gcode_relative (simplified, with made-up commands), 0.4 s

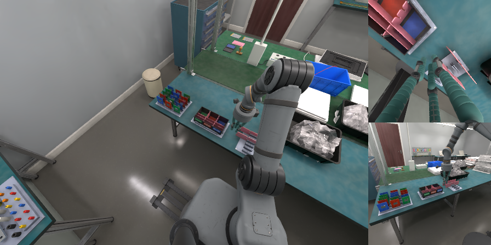R 528 180 844, 0 -4 -100, 100 0 0, 19. Base. Camera -2 207 1585, 45 30 -84, 56 -83 0

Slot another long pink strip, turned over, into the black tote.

G91 G1 X4.8 Y-81.6 Z-3.5 A-15.3 B0.3 C0.0 S19.2
